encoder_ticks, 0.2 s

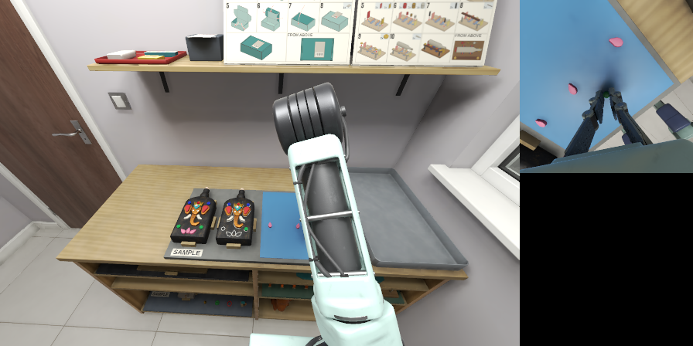R joints -22 43 -33 118 44 32 -14, 447 -43 42, -1 0 -100, -50 -87 0, 14. Torso joints 387. Base. Camera 5 139 734, 77 4 -64, 5 -100 0
1802,2535,1673,3394,2552,2414,1891,14,387,0,0,2048

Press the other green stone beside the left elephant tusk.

1794,2525,1664,3396,2544,2422,1900,9,387,0,0,2048
